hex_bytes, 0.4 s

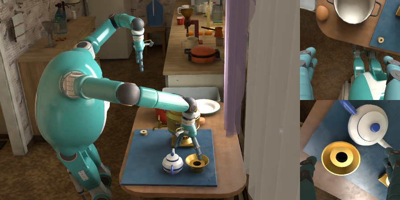R 122 963 1467, -2 100 1, -62 -2 78, 126, tips 0 -76 145, 12 74 146, -12 74 146. L -97 734 2032, 1 100 0, 11 0 -99, 126, tips 0 75 145, 12 -74 147, -12 -74 147. Camera 1085, -2 43 90, 100 6 0

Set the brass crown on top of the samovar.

6FF72D8A68227F88ED00A800800800800800800800800800800800800800800800000800800800800800800800800800
